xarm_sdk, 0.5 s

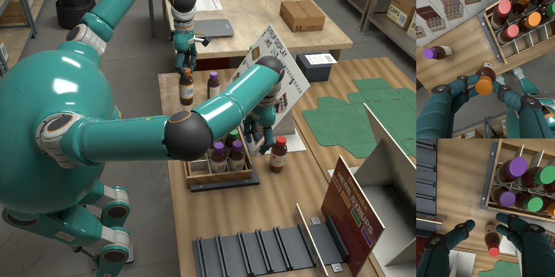R 563 -189 159, -1 0 -100, -25 97 1, 37, tips 0 -28 146, 12 26 147, -12 26 146. L 399 116 222, 0 0 -100, -51 -86 -1, 18, tips 0 17 143, 12 -18 146, -12 -17 146. Base. Camera 291 -908 856, 13 73 -67, 99 -17 1
right.set_servo_cartesian([562.9, -189.4, 159.4, 179.7, -0.2, -165.5])
right.set_gripper_position(247)
right.move_thumb(0.0, -27.5, 145.8)
right.move_index(11.5, 26.1, 146.6)
right.move_middle(-11.5, 26.2, 146.3)
left.set_servo_cartesian([398.7, 115.6, 222.0, -179.7, 0.0, -30.4])
left.set_gripper_position(119)
left.move_thumb(0.0, 17.0, 143.5)
left.move_index(11.5, -18.3, 145.5)
left.move_middle(-11.5, -17.3, 145.8)
base.move(0.0, 0.0, 0.0)

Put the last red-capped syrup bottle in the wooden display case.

right.set_servo_cartesian([601.8, -157.9, 154.8, 180.0, 0.2, -170.8])
right.set_gripper_position(248)
right.move_thumb(0.0, -27.7, 145.7)
right.move_index(11.5, 26.3, 146.5)
right.move_middle(-11.5, 26.4, 146.3)
left.set_servo_cartesian([401.9, -3.1, 250.8, -180.4, 0.2, -40.3])
left.set_gripper_position(19)
left.move_thumb(0.0, -11.9, 127.9)
left.move_index(11.5, 6.0, 135.2)
left.move_middle(-11.5, 6.9, 135.3)
base.move(-0.1, 0.1, 0.0)
